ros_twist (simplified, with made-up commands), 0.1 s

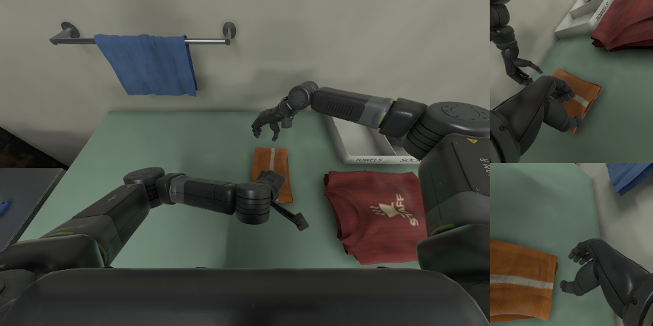R 535 -85 81, -2 -7 -100, 40 92 -7, 52, tips 15 13 124, 21 80 125, 4 80 125, -12 81 122, -28 83 109. L 291 -90 68, 6 -3 -100, -86 51 -7, 43, tips 15 -18 124, 21 -76 125, 4 -76 125, -13 -77 121, -28 -78 110. Base. Head 0 54. Camera 83 -1 574, 55 0 -84, 0 -100 0

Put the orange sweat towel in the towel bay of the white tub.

right_twist: {linear: {x: -0.045, y: 0.064, z: -0.046}, angular: {x: -0.05, y: 0.08, z: 0.31}}
right_gripper: {position: 0.047}
right_thumb: {thumb_x: -0.010, thumb_y: -0.036, thumb_z: 0.000}
right_index: {index_x: 0.000, index_y: 0.000, index_z: 0.000}
right_middle: {middle_x: 0.000, middle_y: -0.016, middle_z: 0.000}
right_ring: {ring_x: 0.000, ring_y: 0.000, ring_z: 0.000}
right_little: {little_x: 0.000, little_y: -0.022, little_z: 0.000}
left_twist: {linear: {x: 0.000, y: 0.000, z: 0.000}, angular: {x: 0.00, y: 0.00, z: 0.00}}
left_gripper: {position: 0.043}
left_thumb: {thumb_x: 0.000, thumb_y: 0.000, thumb_z: 0.000}
left_index: {index_x: 0.000, index_y: 0.000, index_z: 0.000}
left_middle: {middle_x: 0.000, middle_y: 0.000, middle_z: 0.000}
left_ring: {ring_x: 0.000, ring_y: 0.000, ring_z: 0.000}
left_little: {little_x: 0.000, little_y: 0.000, little_z: 0.000}
cmd_vel: {linear: {x: 0.000, y: 0.000}, angular: {z: 0.00}}
head: {pan: 0.00, tilt: 0.00}
